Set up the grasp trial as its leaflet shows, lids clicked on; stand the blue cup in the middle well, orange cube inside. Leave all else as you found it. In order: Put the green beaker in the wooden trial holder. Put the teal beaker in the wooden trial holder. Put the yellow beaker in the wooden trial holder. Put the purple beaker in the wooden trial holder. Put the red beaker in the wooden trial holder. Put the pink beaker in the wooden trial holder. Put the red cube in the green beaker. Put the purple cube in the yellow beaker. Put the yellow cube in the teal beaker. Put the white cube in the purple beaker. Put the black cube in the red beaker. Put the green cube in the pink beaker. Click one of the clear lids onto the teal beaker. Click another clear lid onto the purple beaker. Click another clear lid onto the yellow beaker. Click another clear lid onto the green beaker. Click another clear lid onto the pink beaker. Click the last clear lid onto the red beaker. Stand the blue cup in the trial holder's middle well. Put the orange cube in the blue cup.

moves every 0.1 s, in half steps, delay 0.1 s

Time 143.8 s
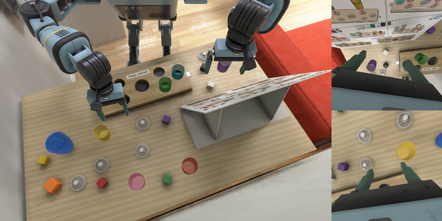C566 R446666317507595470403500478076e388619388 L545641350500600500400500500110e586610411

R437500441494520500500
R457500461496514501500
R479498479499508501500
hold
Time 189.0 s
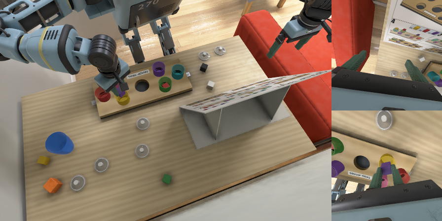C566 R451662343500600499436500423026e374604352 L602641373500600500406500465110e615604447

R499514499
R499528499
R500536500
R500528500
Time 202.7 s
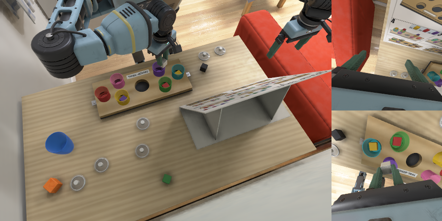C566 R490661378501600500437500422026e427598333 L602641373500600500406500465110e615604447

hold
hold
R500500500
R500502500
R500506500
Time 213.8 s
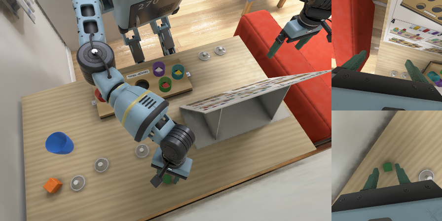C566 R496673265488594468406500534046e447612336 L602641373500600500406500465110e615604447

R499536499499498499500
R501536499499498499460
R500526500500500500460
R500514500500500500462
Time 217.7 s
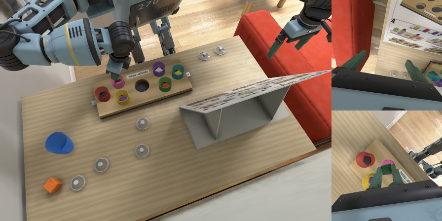C566 R443663363466594506517500598026e386605344 L602641373500600500406500465110e615604447

R500534500
R501520499
R500508500499500499510
hold
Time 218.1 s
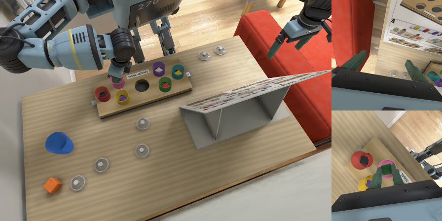C566 R443669363466594506517500598026e386608344 L602641373500600500406500465110e615604447

R500500500500500500500
hold
hold
hold
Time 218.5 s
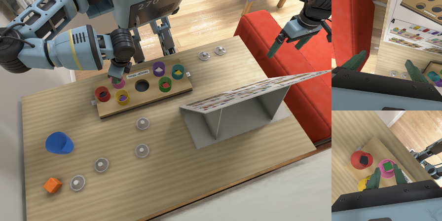C566 R443669363467594506517500598036e386608344 L602641373500600500406500465110e615604447

hold
R498484491499494499500 L487510512500500500481
R494468476500486497500 L471524528500500500462
R486468445500478494500 L453536547
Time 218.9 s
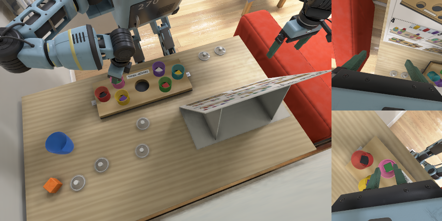C566 R443668362467594505516500599036e385607344 L601642374500600500406500465102e616604448

R478480418501470492497 L441546557500500500466
R475494405499466490500 L434550561
R476504401499464490500 L431552564501500501475
R478510402501464492500 L432552565
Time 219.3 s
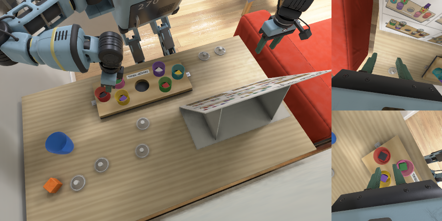C566 R439663346472596499495500600033e377606350 L590652385501600500406500465053e618609456

R475512402501464492500 L434554564e504516526
R475514402501464492500e485498513 L434552564
R476516401502464490500e490496509 L432552565
R478516402502464490500 L434552564
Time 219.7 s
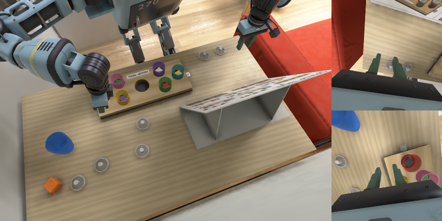C566 R433665325479598494469500595033e372606354 L575663399500600500406500465034e620613462

R476516404503466492500 L437550559
R476516404503464492500 L449538548
R477516405503464492500 L465526533
R479516404505464493500 L482514519
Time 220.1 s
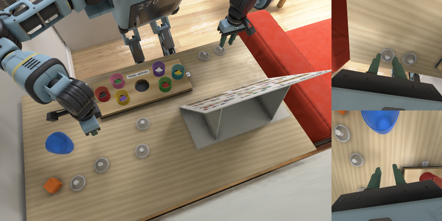C566 R428668304488599492445500584033e372607354 L562673412500600500406500465034e619619463

R479514404506464492500 L494504505
R476514404506464492500
R476516406505466493500
R481516415504468496500
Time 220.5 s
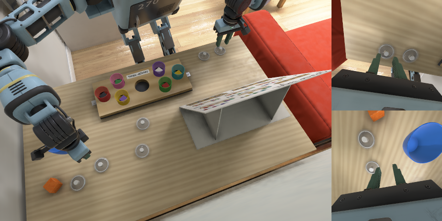C566 R422671283495600495425500566033e379608348 L560675414500600500406500465034e619620463

R483512424504472496500
R486510433504474496500
R486510443503478497500
R491508460503484500500
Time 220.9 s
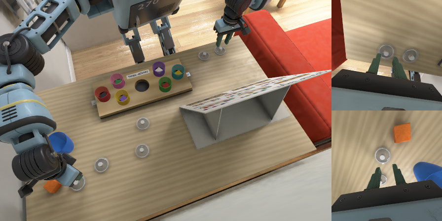C566 R418674267500600499412500548033e393610340 L560675414500600500406500465034e619620463

R498504480
hold
hold
L501518499
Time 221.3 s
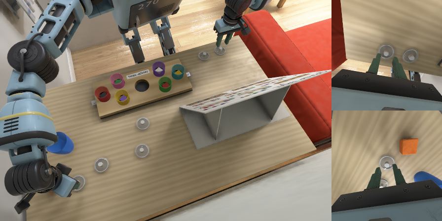C566 R416675261500600500409500542033e402612337 L560675414500600500406500465034e619620463

L503538497
L504544499
L503536500501502499466
L500522500
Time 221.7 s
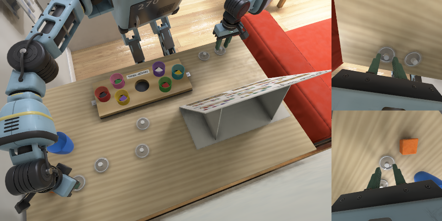C566 R416675261500600500409500542033e402612337 L560681414500600500406500465034e619623464

L499510499500500500500
hold
L500504500
L500502500
L499496499
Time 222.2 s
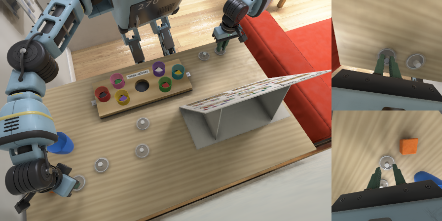C566 R416675261500600500409500542033e402612337 L560684414500600501406500466015e618625464

L492478494
L482460486
L458452468
L434452449e474486395
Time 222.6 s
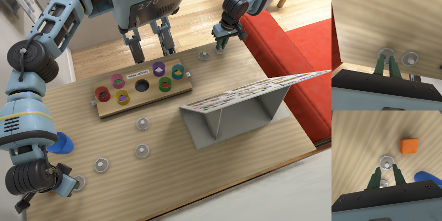C566 R417675261500600500409500542033e402612337 L557678412500600500406500466015e618623461

L419460438
L416468435
L413474435
L412480434
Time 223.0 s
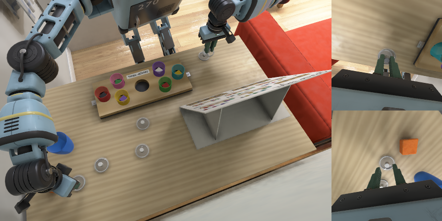C566 R416675261500600500409500542033e402612337 L540670398500600501406500466015e609621437

L412482434
L413480432
L415480434
L417482437
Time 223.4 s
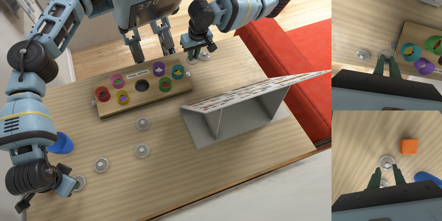C566 R416675261500600500409500542033e402612337 L521665384500600501406500466015e593620416

L434486449
L453490465
L477494483
L493498495
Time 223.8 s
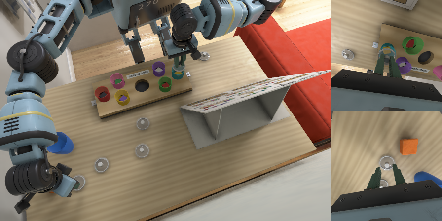C566 R416675261500600500409500542033e402612337 L508663374500600501406500466015e578618405

hold
hold
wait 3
L503500500
hold
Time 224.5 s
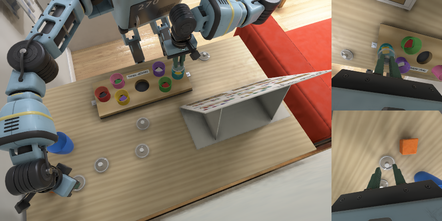C566 R416675261500600500409500542033e402612337 L507663374500600500406500466015e577618404

hold
hold
L500514503
L500526503
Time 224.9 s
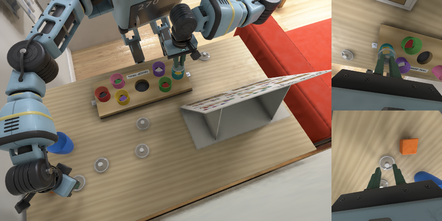C566 R416675261500600500409500542033e402612337 L508663374500600500406500466015e578618405

L500530503
L500524500
L500522500
L500522500
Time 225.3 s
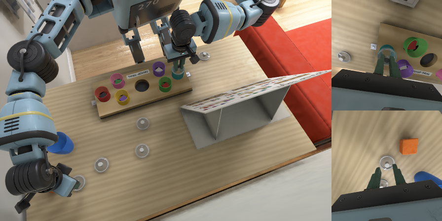C566 R416675261500600500409500542033e402612337 L508668375500600500406500466015e578621405

L500528500
L501532499
L501530501
L501524501
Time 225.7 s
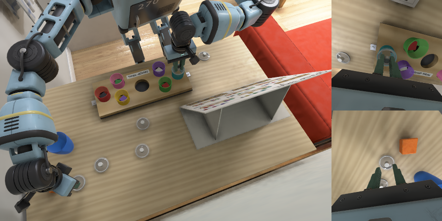C566 R416675262500600500409500542033e402612337 L508669374500600500406500466015e578622405

L500504500
L500484500
L500480500500500500500
hold
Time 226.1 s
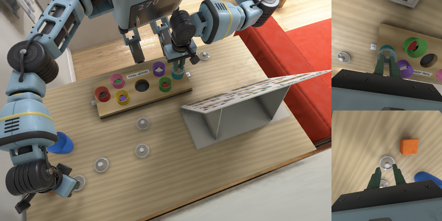C566 R417675261500600500409500542033e402612337 L508667374500600500406500466015e578621405

hold
hold
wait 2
L500508500
L500518500500500500515
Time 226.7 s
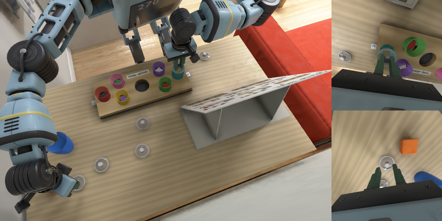C566 R416675261500600500409500542033e402612337 L508667374500600500406500466015e578620405

hold
L500504500
hold
hold
hold
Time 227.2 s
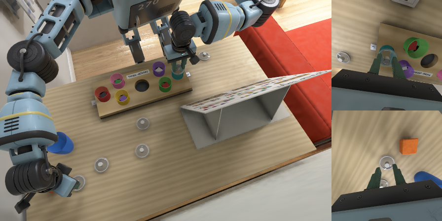C566 R416675261500600500409500542033e402612337 L508669374500600500406500466030e578621405

L501482501
L505462506
L527460524
L552474547500500500504
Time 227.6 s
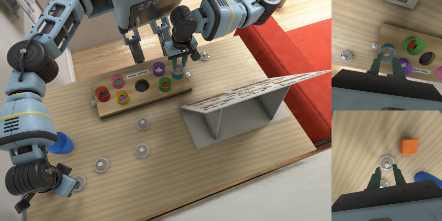C566 R416675261500600500409500542033e402612337 L509664376500600500406500466030e579619405

L566500562
L570524567
L570536567e571516568
L570538567
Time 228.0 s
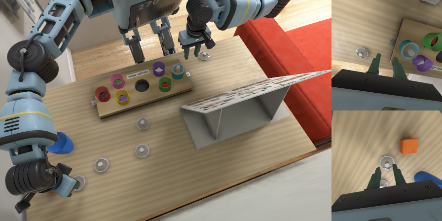C566 R417675261500600500409500542033e402612337 L523665389500600499406499466034e592620415

L568540565
L564538561
L551530548
L538520533
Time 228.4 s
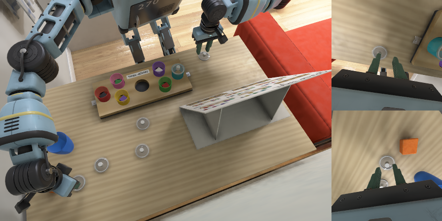C566 R417675261500600500409500542033e402612337 L537673402500600499406499466034e606624432

L519510518
hold
hold
hold
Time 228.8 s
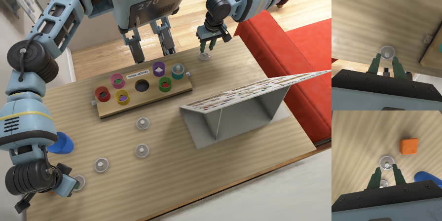C566 R416675261500600500409500542033e402612337 L541675405500600500406500466034e610625439

hold
L500518500
L497536500
L496542501
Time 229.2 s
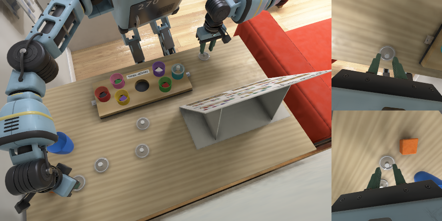C566 R416675261500600500409500542033e402612337 L541678405500600500406500466034e610625439

L499536501500500500466
L500522500
L500508500
L500502500
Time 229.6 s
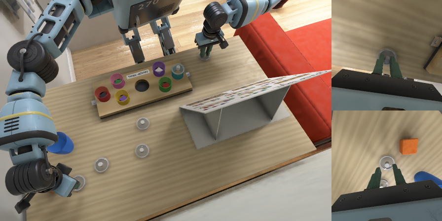C566 R417675261500600500409500542033e402612337 L540684405500600500406500466015e609630440

hold
L500500500
L499494501
L493476501
L482458500
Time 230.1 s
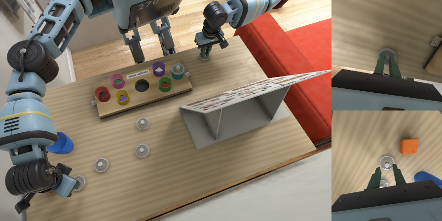C566 R417675261500600500409500542033e402612337 L540682406500600500406500466015e609629439

L452448497e470476441
L422450497501500499500e446480412
L403460493e428490401
L396474488e415496404
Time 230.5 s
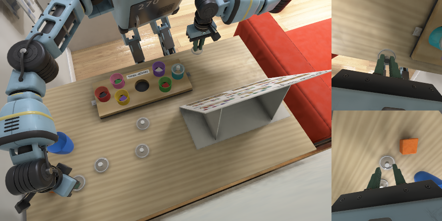C566 R416675261500600500409500542033e402612337 L528673405501600500406501466015e603625428

L397480474
L402480459
L410480444
L418480431e421466447
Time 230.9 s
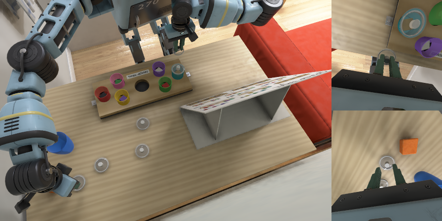C566 R416675261500600500409500542033e402612337 L506668398501600501406501466015e583624409

L425480422e428450455
L437482420e431460465
L452486433
L468490451
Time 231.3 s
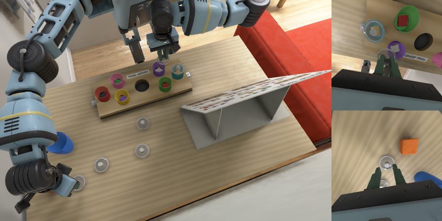C566 R416675261500600500409500542033e402612337 L490664382501600501406501465015e566616399

L485496474
L496498490
hold
hold
L499514501
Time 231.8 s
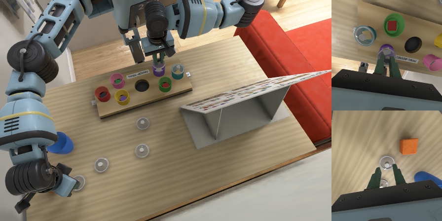C566 R417675261500600500409500542033e402612337 L487663377500600500406500466015e561615397

L498528504
L500530503
L500526500
L500524500
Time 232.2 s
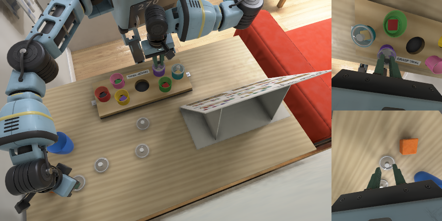C566 R416675261500600500409500542033e402612337 L487667378500600500406500466015e561617398

L500522500
L500528500
L500532500
L500530500
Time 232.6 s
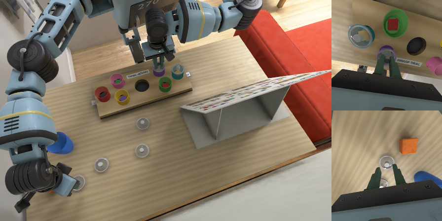C566 R417674262500600500409500542033e402612337 L487669378500600500406500466015e561618398

L500526500
L501508501
L501488501
L500484500
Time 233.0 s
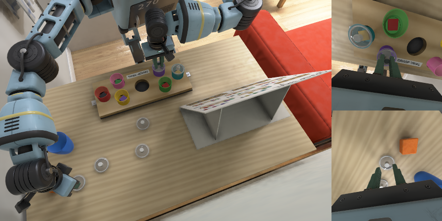C566 R416675261500600500409500542033e402612337 L487669378500600500406500466015e561618398

L500488500
hold
hold
L500508500
L500518500500500500516
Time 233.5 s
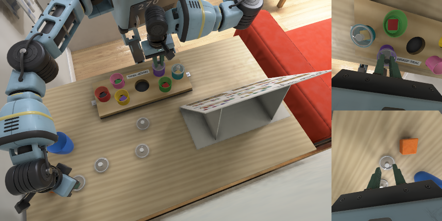C566 R416675261500600500409500542033e402612337 L487667378500600500406500466015e561617398

L500514500
hold
hold
hold
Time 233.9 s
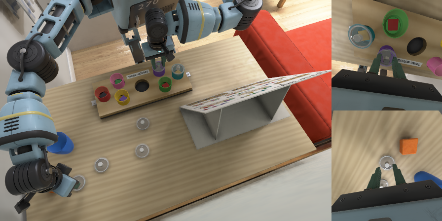C566 R416675261500600500409500542033e402612337 L487669378500600500406500466030e561618398

hold
R500518500 L501482501
R501534501 L508460503
R501540501 L532446517
R500536500500500500467 L559444533500500500520
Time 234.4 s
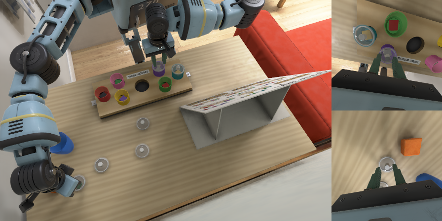C566 R417679262500600500409500542033e402614337 L488664379500600500406500466031e562616398

R500524500 L579458544
L589476549500500500535
R500502500 L595488552
L593494554501500499527
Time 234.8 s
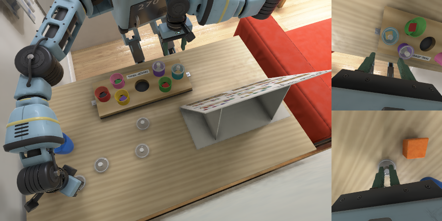C566 R417683261500600500409500542014e404616337 L506656388500600499406500466069e578612404

R500498500 L593496554
R501494501 L589496549503500500526
R502478509500494500500 L571496541
R507462520500488500500e460468512 L551498530
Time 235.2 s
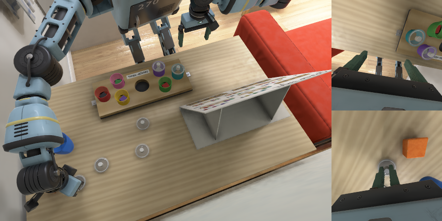C566 R417683262499600500409500541014e403616337 L525655399500600500406500465110e596613418

R516458539500482497500 L525498516
R525464558501476499500
R530470573501472499500e430494533 L500500500
R536472586501468499500
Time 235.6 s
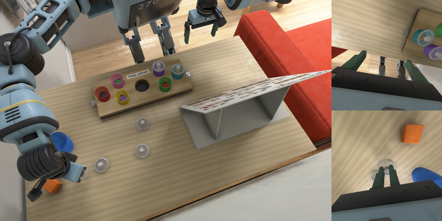C566 R421674271500600499404500527014e392610341 L530654402500600500406500466110e602613424

R540476596501466499500
R544480598500464500500
R543486600503464500500
R543486600503464500500
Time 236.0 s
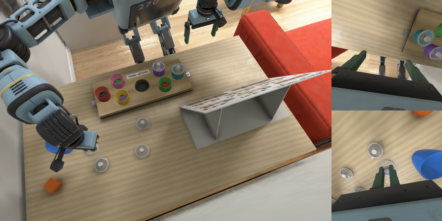C566 R431669295500600499400500498014e377609350 L530654402500600500406500466110e602613424

R544486598501464499500
R544486598501464499500
R543486600503464500500
R542486599501464501500
